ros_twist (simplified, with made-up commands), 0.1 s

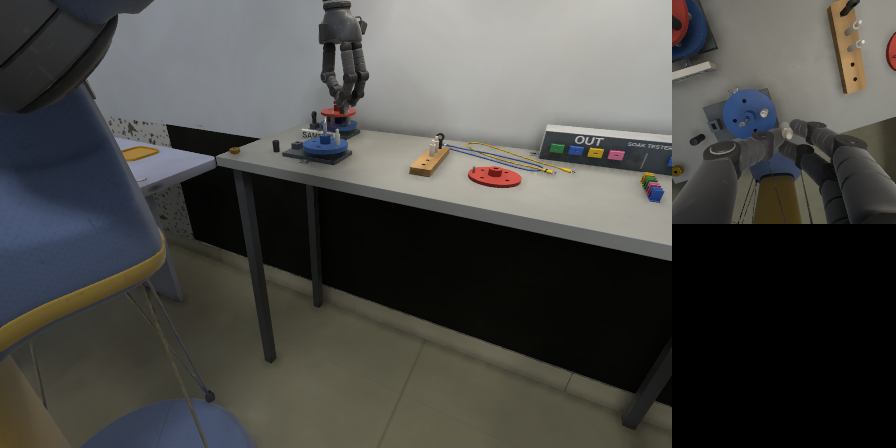R 664 -39 1012, 3 -6 -100, -9 -99 6, 0, tips 0 -11 176, 15 16 179, -15 4 175. Base. Camera 34 -637 1152, 62 62 -48, 70 -71 -2

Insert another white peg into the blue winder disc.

twist: {linear: {x: -0.106, y: 0.175, z: -0.019}, angular: {x: -0.07, y: -0.04, z: 0.00}}
gripper: {position: 0.000}
thumb: {thumb_x: 0.000, thumb_y: 0.000, thumb_z: 0.000}
index: {index_x: 0.000, index_y: 0.000, index_z: 0.000}
middle: {middle_x: 0.000, middle_y: 0.000, middle_z: 0.000}
cmd_vel: {linear: {x: 0.000, y: 0.000}, angular: {z: 0.00}}
